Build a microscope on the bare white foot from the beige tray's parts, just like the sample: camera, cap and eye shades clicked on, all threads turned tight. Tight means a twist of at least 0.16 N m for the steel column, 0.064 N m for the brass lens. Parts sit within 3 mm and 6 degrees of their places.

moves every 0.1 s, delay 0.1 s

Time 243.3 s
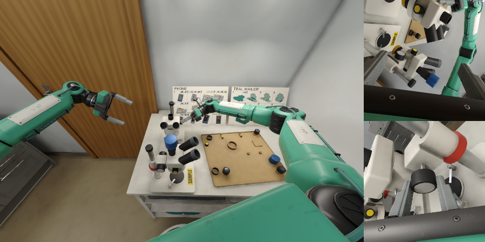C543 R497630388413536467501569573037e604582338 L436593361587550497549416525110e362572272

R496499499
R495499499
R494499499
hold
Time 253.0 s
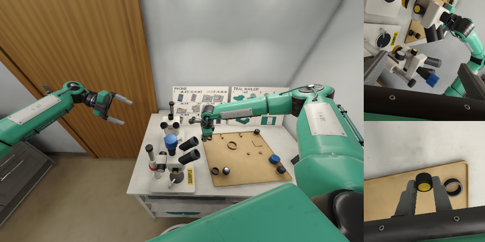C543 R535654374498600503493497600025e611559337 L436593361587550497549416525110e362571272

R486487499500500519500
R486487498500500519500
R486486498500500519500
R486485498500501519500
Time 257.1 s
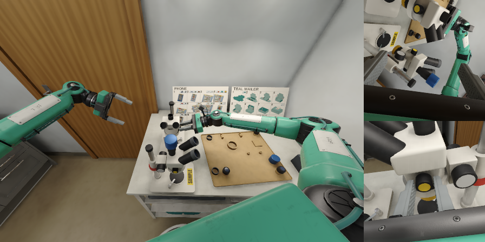C543 R496626373406533500499496600039e624584324 L436593361587550497549416525110e362571272

hold
R504498499
R510496499
R515494499
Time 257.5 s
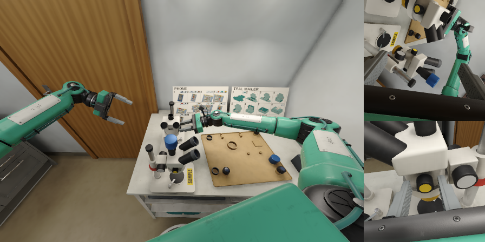C543 R496626373406533500499496600041e624584324 L436593361587550497549416525110e362571272

R517493498
R513494498
hold
hold
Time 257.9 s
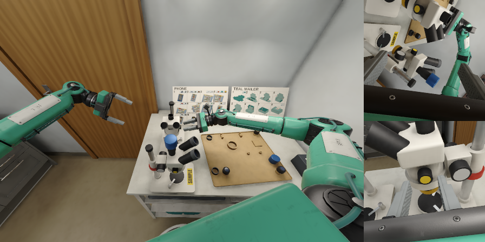C543 R502624373406533500499496600041e628582321 L436593361587550497549416525110e362571272

hold
R500499499
R503499499500500500514
R513498498500500498500
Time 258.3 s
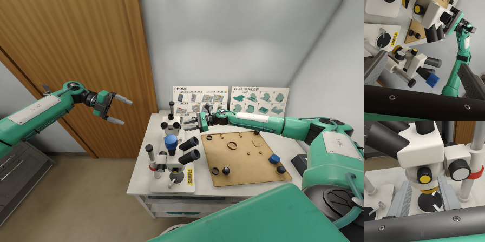C543 R503624373406533500498496600041e629582320 L436593361587550497549416525110e362571272

R524497496500500494500
R530501493500500489500
R531508491500500485500
R531511491501500482500
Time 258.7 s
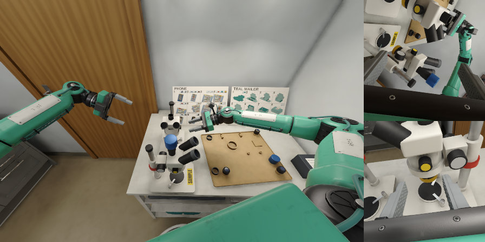C543 R511624371409541500498496600055e633577317 L436593361587550497549416525110e362571272

R530512490501500481500
R529512488500500482500e507482494
R528511487500499482500e506483495
R526511485500499481500
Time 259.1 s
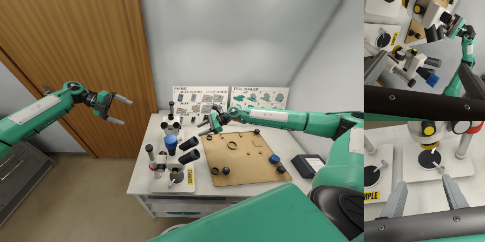C543 R524630368422563501497496600055e638568313 L436593361587550497549416525110e362571272

R525511483500500481500
R523511481501500482500
R522511479501500482500
R519511476500499482500
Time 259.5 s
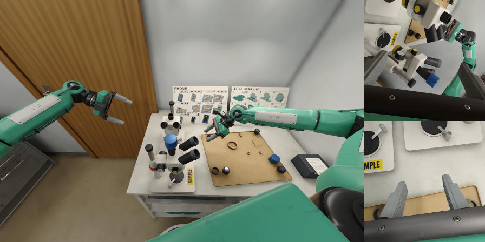C543 R535635361442581501496496600055e641563310 L436592361587550497549416525110e362571272

R515511475500499482500
R512511473500499482500
R509510472500500482500
R507509472500500482500
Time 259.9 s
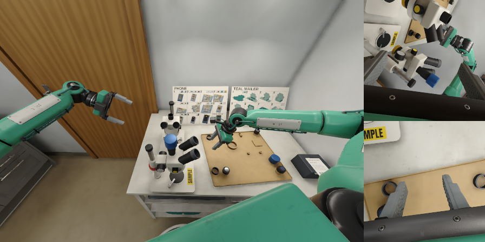C543 R543640351465594501494496600055e641562309 L436592361587550497549416525110e362571272

R504508472500499482500
R502508471500499482500e480497525
R501508470500500481500e476498529
R501509470500500482500
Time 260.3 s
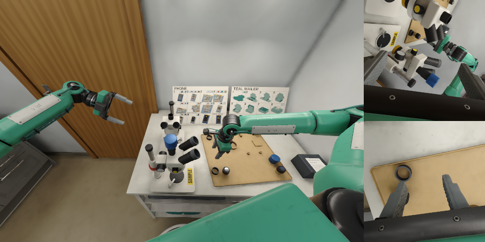C543 R545644339491600502492498600055e636562316 L436593361587550497549416525110e362571272

R501513471499499483500
R502520479499499488500
R502525489500500493500
R502517495
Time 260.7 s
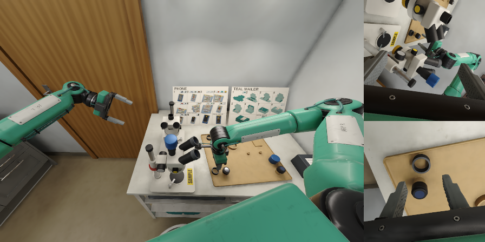C543 R546651328515599502491500600055e626565326 L436593361587550497549416525110e362571272

hold
hold
hold
R501510499
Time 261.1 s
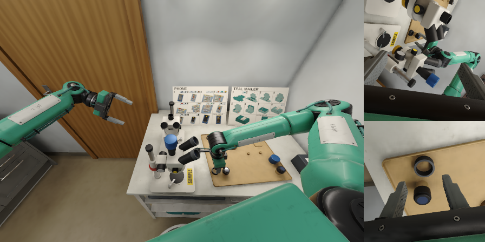C543 R547655327517598502492500600055e624567328 L436593361587550497549416525110e362571272

R502522499
R503528499
R504528500e494509504
R503523499e494507504
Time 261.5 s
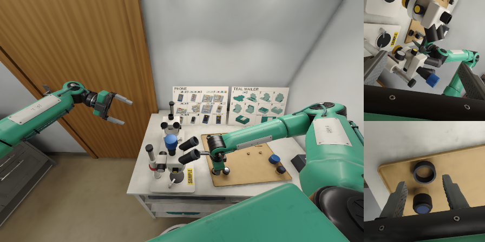C543 R547663328517598502492500600055e623571328 L436593361587550497549416525110e362571272

R501516499e494507503
R501509499e498505501
hold
hold
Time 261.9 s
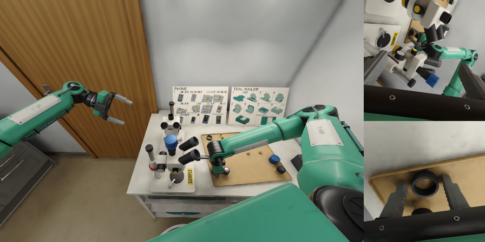C543 R548671328517599502492500600055e621574329 L436593361587550497549416525110e362571272

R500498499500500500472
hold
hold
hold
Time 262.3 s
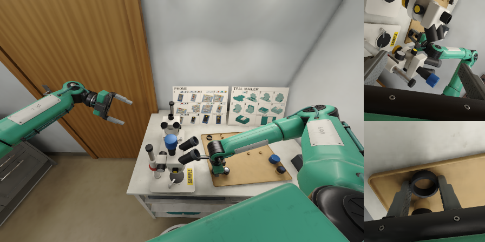C543 R548671328517599502492500600039e621574329 L436593361587550497549416525110e362571272

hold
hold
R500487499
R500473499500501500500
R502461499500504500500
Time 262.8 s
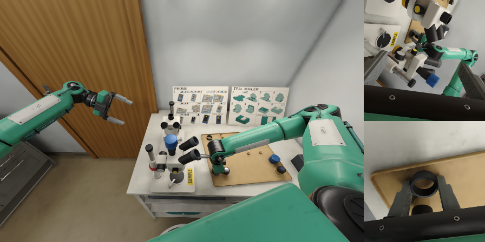C543 R548667328517599502492500600039e622573329 L436593361587550497549416525110e362571272

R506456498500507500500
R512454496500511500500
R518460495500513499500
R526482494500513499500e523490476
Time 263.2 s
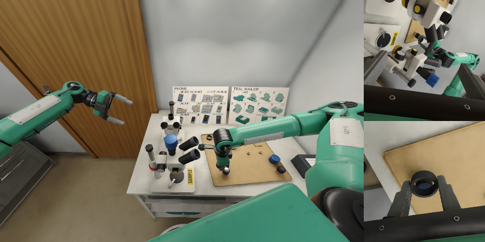C543 R552649327517599500504500600039e629566323 L436593361587550497549416525110e362571272

R530508493500511500500e521498475
R521523495500507500500
R509526498
R501517499
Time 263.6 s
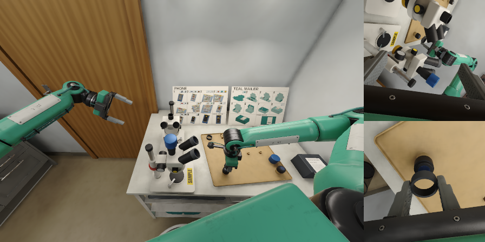C543 R561652325517599497517500598039e638564314 L436592361587550497549416525110e362571273

hold
hold
hold
R500502499
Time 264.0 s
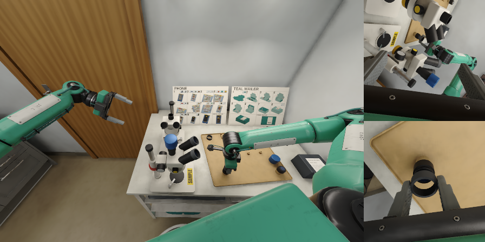C543 R562655325517599497517500598039e637565314 L436592361587550497549416525110e362571272

R500505499
R499505499
R499504499
R500505499
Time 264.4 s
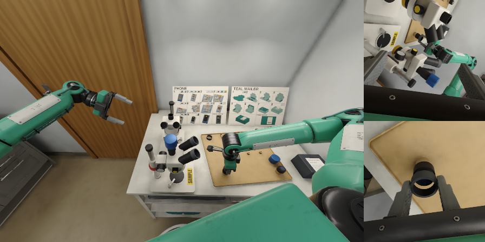C543 R561657325517599497517500598039e637566315 L436592361587550497549416525110e362571272

R500506499
hold
hold
R500499499
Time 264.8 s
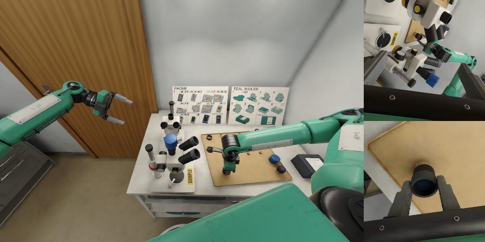C543 R561659325517599497517500598039e636567316 L436592361587550497549416525110e362571272

hold
R500500499
R500503499
R500506499
R500510498
R500513498499500500500
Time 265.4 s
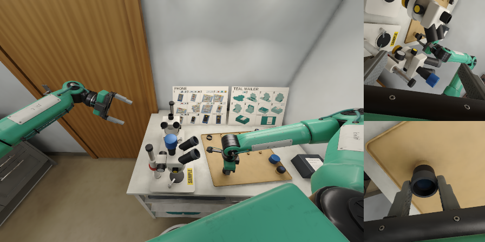C543 R561660326517598497517500598039e636567316 L436592361587550497549416525110e362571273

hold
R501511498
hold
hold
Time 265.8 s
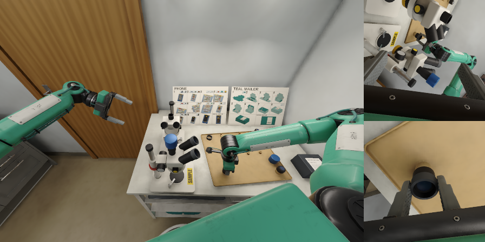C543 R561661326518598497517500598039e635568317 L436593361587550497549416525110e362571273

R501497498
R501484498
R499470501501501500500
R496461502503502500500e505485496
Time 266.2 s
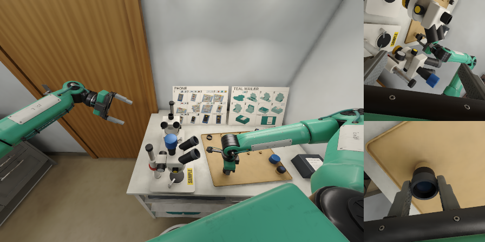C543 R561659325517598496517501598039e636567315 L436593361587550497549417526110e362571272

R491457507505504501500
R486454513507505501500
R484452516509506501500
R483451517510507501500
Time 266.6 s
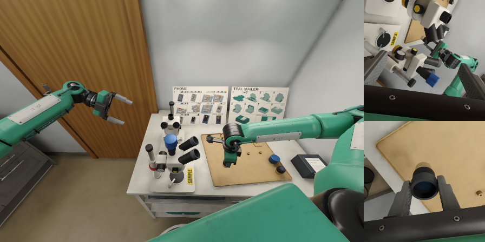C543 R558642329516599502522494597039e638562314 L436593361587550497549416525110e362571273

R484452516510507501500e490484511
R484451515510507501500e487480513
R483452515509507501500
R481452516509507501500
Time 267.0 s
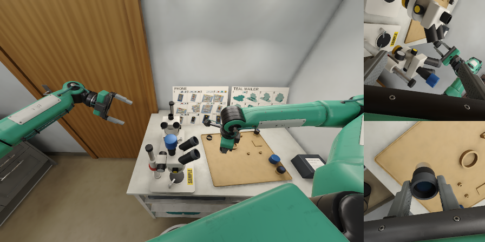C543 R551621336515598515532481593039e635555318 L436593361587550497549416525110e362571272

R477456516510507501500
R471459516511508502500
R464465515512508503500
R458471514512508503500e457479530
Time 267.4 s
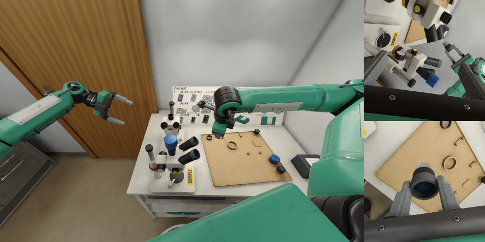C543 R542602343515595527543469585039e626547325 L436593361587550497549416525110e362571272

R453481512511507503500e453480530
R450489510510506503500
R448494507510506504500
R448497505510506504500
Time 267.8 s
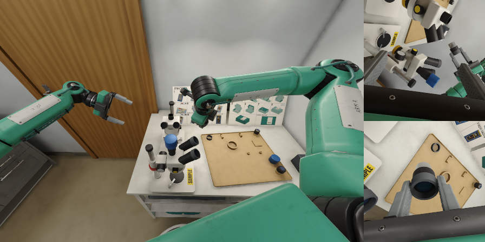C543 R522593348515590541553458574039e606539338 L436593361587550497549416525110e362571272

R449499501510506504500
R449499497510506505500e439485514
R450498491510505505500e439477507
R451497486510505505500e437473501
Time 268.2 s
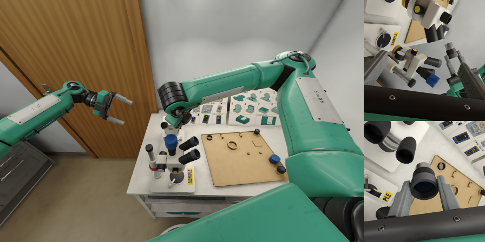C543 R500593349514584552562452561039e581535346 L436593361587550497549416525110e362571272

R453500482509505505500e437477497
R458502484508505505500e444488497
R473510496506503503500
R489514509503501502500
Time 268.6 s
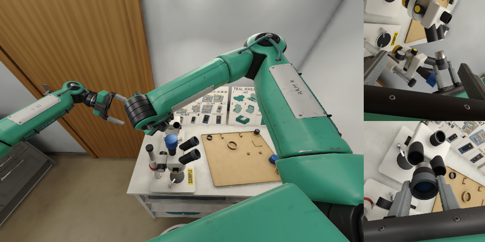C543 R480593343513577562570448549039e555526345 L436593361587550497549416525110e362571272

R499511511
hold
hold
hold
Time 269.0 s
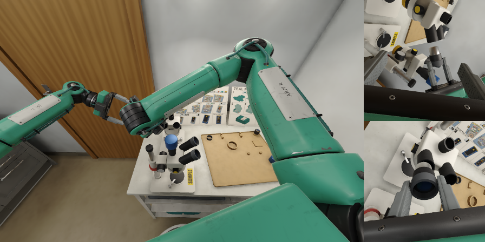C543 R477598346513576564571449548039e551529346 L436593361587550497549416525110e362571272

hold
hold
R502499500
R503499500
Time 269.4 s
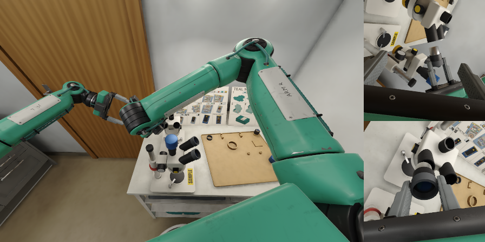C543 R477598346513576564571448548039e551529346 L436593361587550497549416525110e362571272

hold
hold
hold
R505503501500499501500
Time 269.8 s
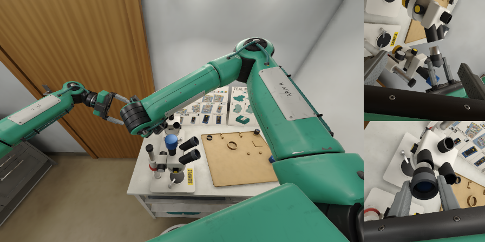C543 R477598346513576564571448548039e552529346 L436593361587550497549416525110e362571272

R508506503500498502500
R507506504
R504504504
R501503504
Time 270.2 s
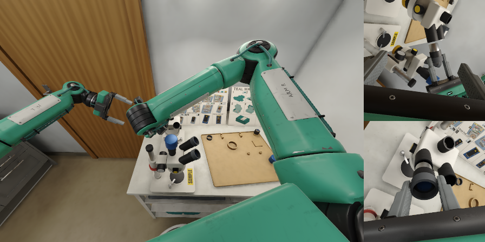C543 R479600348510576564571450549039e555530347 L436593361587550497549416525110e362571272

R500503503
R501502502
hold
hold
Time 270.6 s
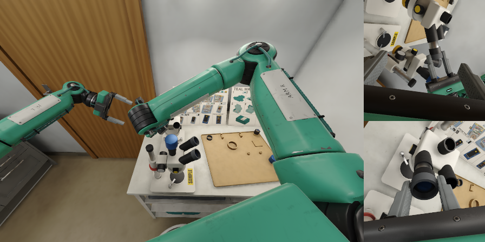C543 R479601350510576564571450549039e556531347 L436593361587550497549416525110e362571272

hold
R501504504
R501508509
R501508509
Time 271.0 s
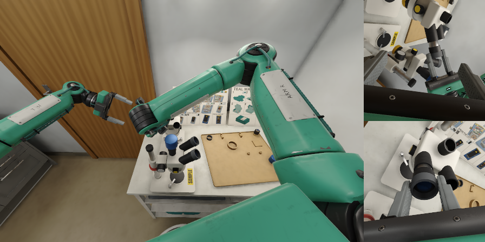C543 R479603351510576564571450549039e556532347 L436593361587550497549416525110e362571272

R502505506
R502502502
hold
hold
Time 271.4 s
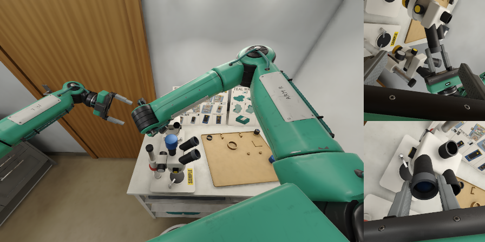C543 R479605353510576564571450549039e556533348 L436593361587550497549416525110e362571272

hold
R501500500500500500516
hold
hold
hold
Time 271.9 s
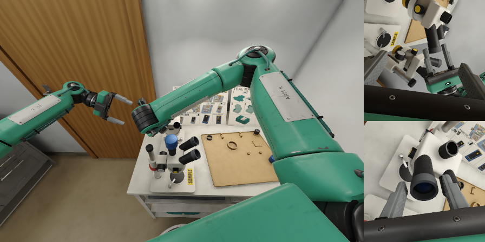C543 R479605354510576564571450549055e556533348 L436593361587550497549416525110e362571272

R501496496
R500491491
R499487488
R498486488
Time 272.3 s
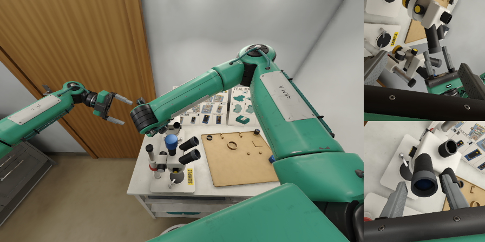C543 R479603351510576564571450549055e556533347 L436593361587550497549416525110e362571272

R499488491
hold
hold
hold
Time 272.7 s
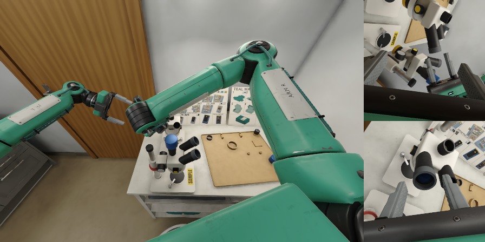C543 R478599349510576564571450549055e555530347 L436593361587550497549416525110e362571272

hold
R507492492498501500500
R516485487496501499500e514490497
R532487491493502499500e532492497
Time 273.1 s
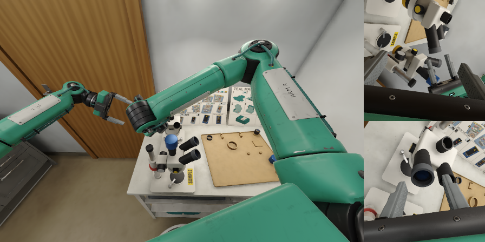C543 R480597347511578562571451549055e556530347 L436593361587550497549416525110e363571272

R546493498490503499500
R554497505488503498500
R554498509487503498500
R551499514487503498500
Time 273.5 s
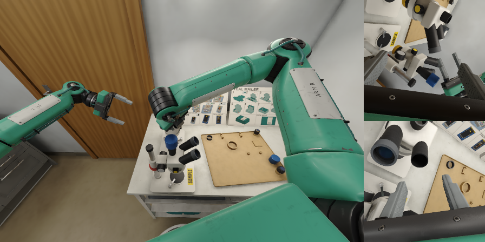C543 R499595347515586549572456554055e575528345 L436593361587550497549416525110e362571272

R548499519487503498500e553510486
R546500523487503498500e546511485
R545501525488503498500e539511485
R543505527487504497500
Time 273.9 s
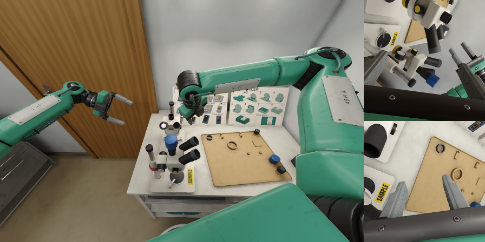C543 R519595356519593531574466558055e599533340 L436593361587550497549416525110e362571272

R540509528487504497500
R537518529486504498500
R532525528486503498500
R525533524486503497500
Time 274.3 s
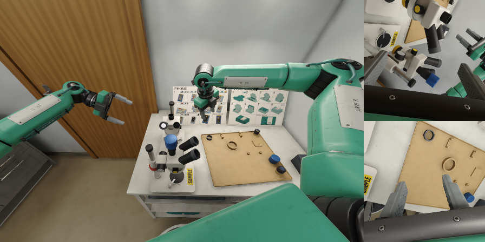C543 R536602371523597507576477561055e611541335 L436593361587550497549416525110e362571272

R518539521487503497500e489517510
R512543519487503498500e483518513
R509545517488503499500e481522514
R508546516488503498500e477524515
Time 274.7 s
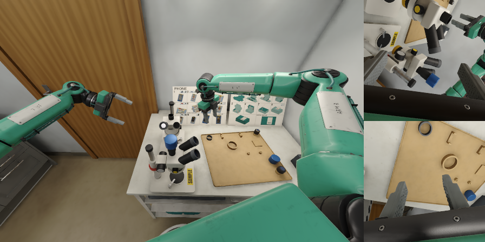C543 R542618379526596489578486561055e608546338 L436593361587550497549416525110e362571272

R507546516488503498500e475525514
R507545516489503498500e472526514
R507545515489503498500
R507545514489502499500
